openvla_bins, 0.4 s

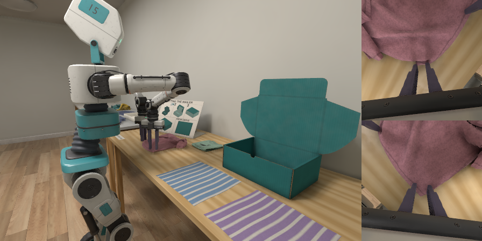R -164 161 1110, -1 98 19, 98 5 -20, 29. L -256 127 1273, 0 98 20, -33 19 -93, 21. Base. Camera 405, 0 -98 -20

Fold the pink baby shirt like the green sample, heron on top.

128 135 129 128 128 128 58 132 135 129 128 128 128 42 128 128 128
